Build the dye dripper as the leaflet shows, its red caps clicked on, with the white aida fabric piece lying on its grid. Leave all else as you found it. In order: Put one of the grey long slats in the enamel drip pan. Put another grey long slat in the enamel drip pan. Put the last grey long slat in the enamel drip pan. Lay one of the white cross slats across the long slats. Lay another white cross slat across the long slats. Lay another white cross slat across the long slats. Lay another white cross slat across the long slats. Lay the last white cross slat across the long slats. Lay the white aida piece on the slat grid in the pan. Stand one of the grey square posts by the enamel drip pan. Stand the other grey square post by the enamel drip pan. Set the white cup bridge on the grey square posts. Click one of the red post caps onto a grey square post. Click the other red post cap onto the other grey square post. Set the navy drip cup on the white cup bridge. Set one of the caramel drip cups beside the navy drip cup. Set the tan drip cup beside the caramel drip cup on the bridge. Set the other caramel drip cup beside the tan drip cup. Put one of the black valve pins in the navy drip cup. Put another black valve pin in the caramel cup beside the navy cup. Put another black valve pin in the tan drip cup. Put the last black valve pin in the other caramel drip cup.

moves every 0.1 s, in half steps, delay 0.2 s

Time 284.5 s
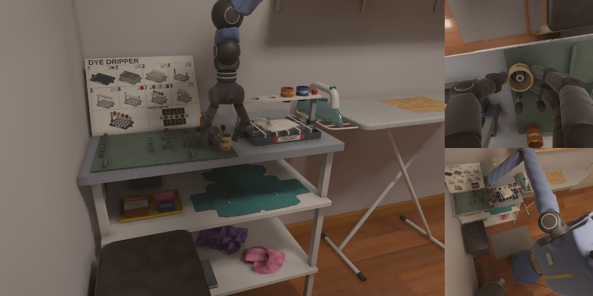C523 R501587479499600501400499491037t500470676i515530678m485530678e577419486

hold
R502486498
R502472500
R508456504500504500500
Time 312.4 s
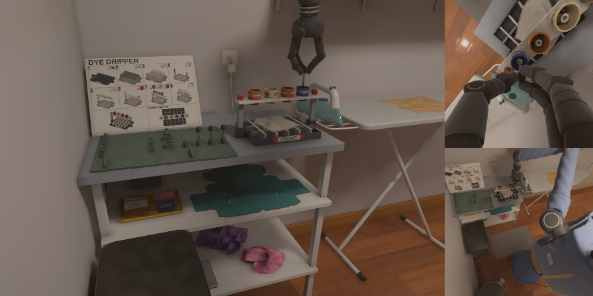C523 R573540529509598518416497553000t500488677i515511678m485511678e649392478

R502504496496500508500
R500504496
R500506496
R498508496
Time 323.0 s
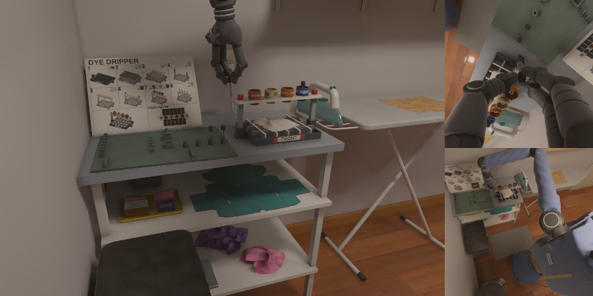C523 R508542500511598516427497569000t500488676i515514678m485508677e598414489

R599480544500498498500
R601492546
R599498544
R595502543e569486488
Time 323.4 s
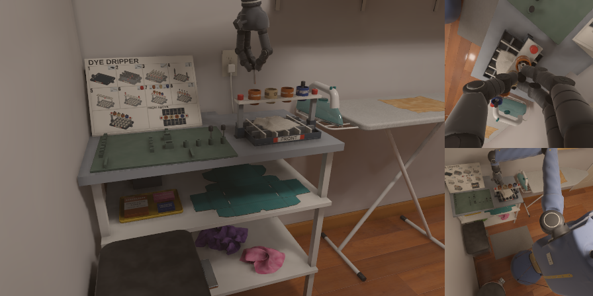C523 R528534510512598516427497568001t500488676i515514678m485508677e618406488

R589504541e560498491
R574512534500498500500
R558518525
R535520514
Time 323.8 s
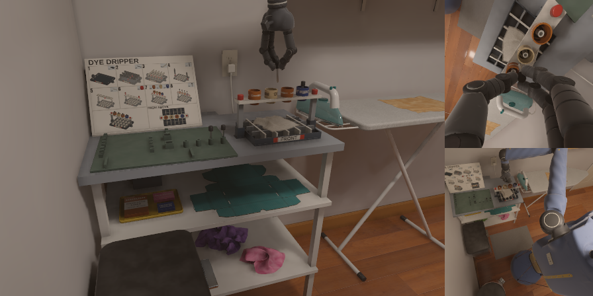C523 R549535520512598516427498568001t500488676i515514678m485508678e635402484

R518516507
R508508500
R502500498
hold
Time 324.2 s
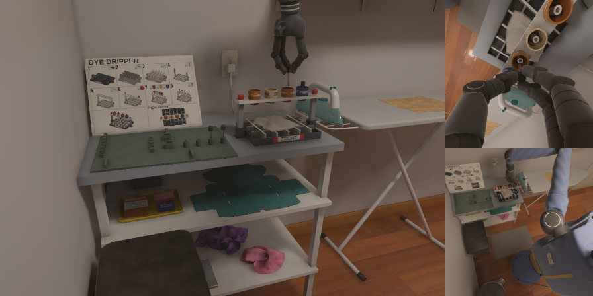C523 R558539524512598516426498567001t500488676i515514678m485508678e640402483

hold
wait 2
R496498496
R494498494
hold
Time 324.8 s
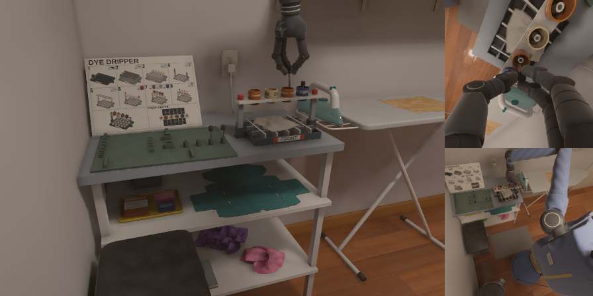C523 R559540524512598516426498567001t500488676i515514678m485508678e640402483

hold
hold
R500498498500500502500
R502502496500500506500
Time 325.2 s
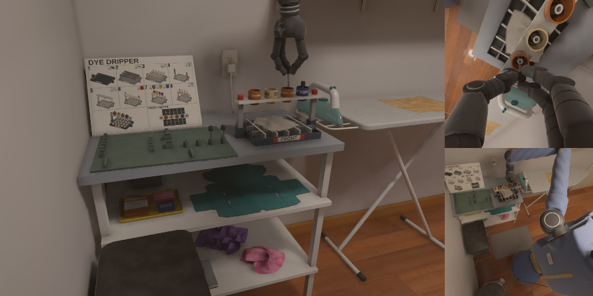C523 R558540524512598516426498567001t500488676i515514678m485508678e640402483

R502504496499500510500
R502504496499500512500
R504506496499500510500
R502506498500500506500
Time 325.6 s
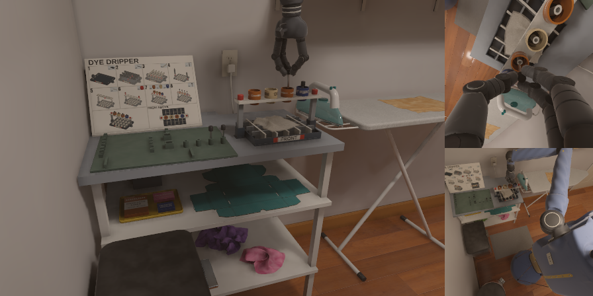C523 R558541524508598516426495567001t500488676i515514678m485508678e643403483

R498508498i500491497m500500499
R498508496
R498508496
R500508496
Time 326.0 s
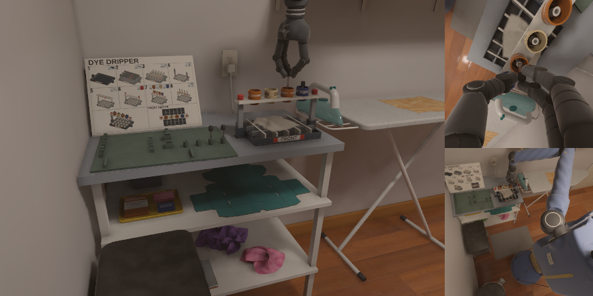C523 R558543524503599516427492568001t500488676i515514678m485508677e647404482

R500508498
R500506498
R500508496
R500508496i500490496
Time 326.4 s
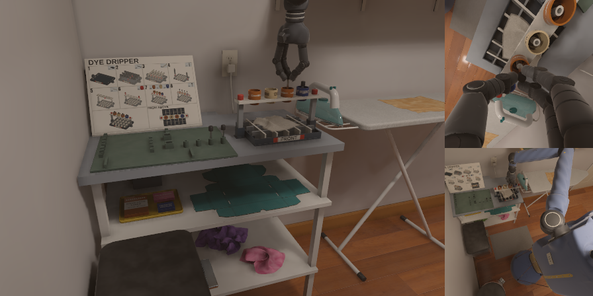C523 R558545524503599515427492568001t500488676i515514678m485508677e647405482

R498508496t500506498e488520507
R498508498t500506497m500499500
R498508498
R500506496t500507497
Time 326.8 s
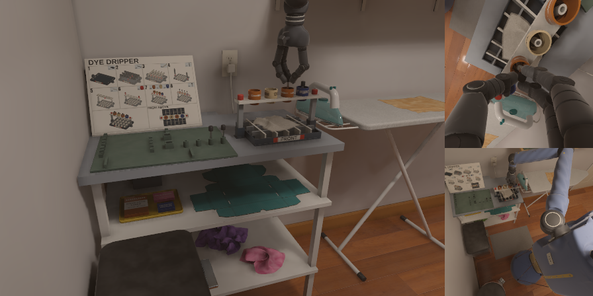C523 R558548524503599515427492568001t500488676i515513678m485508677e646407483

R500506496i500489495
R500508496
R500506496
R500502496
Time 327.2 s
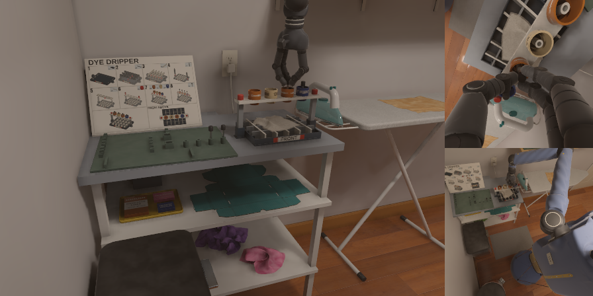C523 R558550524503599516427492568000t500488676i515513678m485508677e646408483

hold
Rt500508497i500489495m500498500
hold
Rt500505498i500493497m500499500
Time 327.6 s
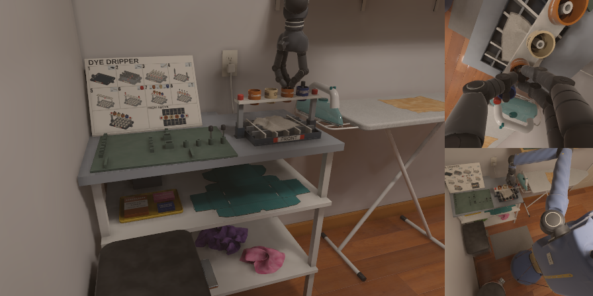C523 R558551524503599516427492568000t500488676i515513678m485508677e646409483

Rt500501500i500499500m500500499
Rt500499500i500501500m500502500
Rt500497500i500502500m500503500
Rt500496499i500503499m500504500
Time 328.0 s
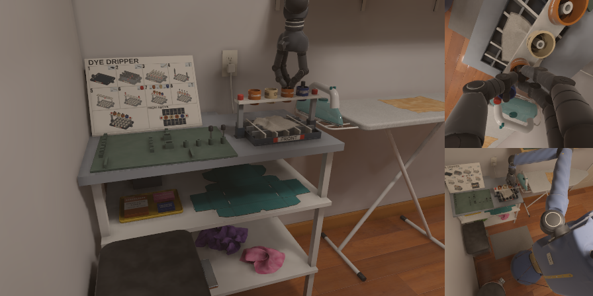C523 R558551524503599516427492568001t500488676i515514678m485508677e646409483

Rt500493500i500506499m500509500
Ri500506500m500511501
Rt500496501i500505500m500512501
Ri500503500m500509501
